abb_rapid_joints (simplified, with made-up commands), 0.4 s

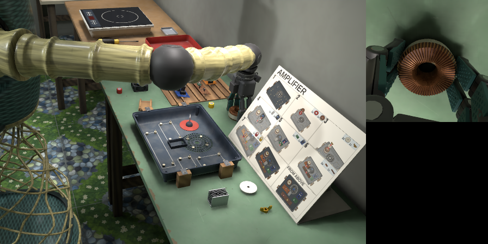R joints 95 24 71 73 99 75 -143, 900 -85 23, 0 0 -100, 17 -98 0, 69. Torso joints 601. Base. Camera 365 -1292 822, 22 80 -55, 98 -21 8
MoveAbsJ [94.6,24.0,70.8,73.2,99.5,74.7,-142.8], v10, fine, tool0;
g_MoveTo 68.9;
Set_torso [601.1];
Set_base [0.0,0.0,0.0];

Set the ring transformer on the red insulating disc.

MoveAbsJ [95.7,24.4,71.1,74.0,100.0,75.5,-142.6], v20, fine, tool0;
g_MoveTo 64.3;
Set_base [-0.1,0.0,0.0];
